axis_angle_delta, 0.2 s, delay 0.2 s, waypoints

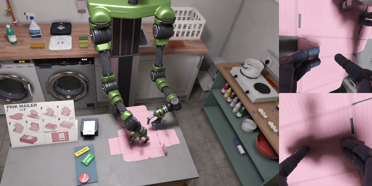R 585 -50 19, 0 -1 -100, -23 -97 1, 70, tips 0 -45 145, 12 42 147, -12 44 146. L 486 70 79, 1 -43 -90, 1 -90 43, 27, tips 0 26 146, 12 -20 145, -12 -16 145. Base. Camera 1364 -409 1354, -66 27 -70, 28 95 9

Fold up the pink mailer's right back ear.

right position: -0.2 0.0 -0.6; rotation: 0.76 0.63 0.16 0.4; gripper: 7.0; thumb: 0.0 0.0 0.1; index: 0.0 0.1 0.1; middle: 0.0 -0.2 0.1
left position: -0.1 -2.4 -2.3; rotation: 0.98 0.18 0.00 1.6; gripper: 3.8; thumb: 0.0 0.0 0.0; index: 0.0 -1.2 0.3; middle: 0.0 -1.1 0.3
base: 0.0 0.0 0.0
